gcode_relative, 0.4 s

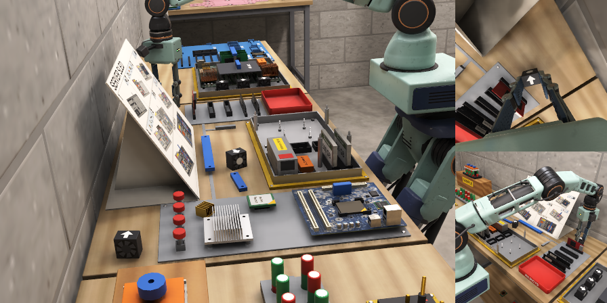R 690 -147 49, 0 0 -100, 91 -42 0, 38. Base. Camera 638 1328 511, -7 -91 -40, -99 10 -6

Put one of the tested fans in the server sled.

G91 G1 X-29.9 Y40.4 Z41.6 A-0.4 B0.1 C-17.9 S28.8
